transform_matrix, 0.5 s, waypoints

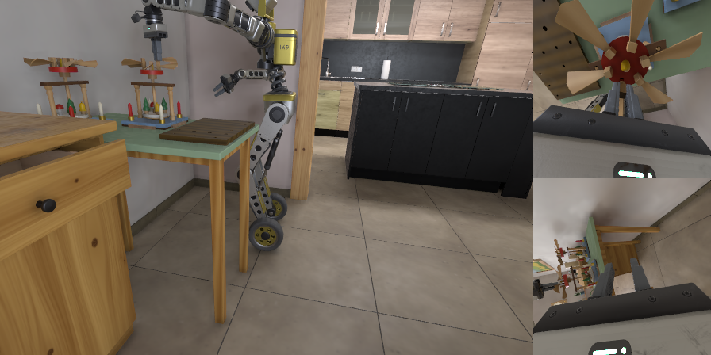R 359 -152 871, 59 63 -51, -10 -57 -82, 30. L 424 429 1049, -2 1 -100, 82 -58 -2, 10. Base. Camera -187 1649 1032, 11 -93 -36, -99 -13 4
right matrix: 0.804 -0.101 0.586 0.359 -0.530 -0.567 0.630 -0.152 0.269 -0.817 -0.510 0.871; gripper: 0.030
left matrix: 0.578 0.816 -0.017 0.424 0.816 -0.578 0.011 0.429 -0.001 -0.020 -1.000 1.049; gripper: 0.010
base: 0.000 0.000 0.000

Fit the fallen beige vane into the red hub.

right matrix: 0.804 -0.101 0.586 0.358 -0.530 -0.567 0.630 -0.152 0.268 -0.817 -0.510 0.871
left matrix: 0.584 0.811 0.014 0.422 0.811 -0.585 0.016 0.429 0.021 0.002 -1.000 1.038; gripper: 0.000
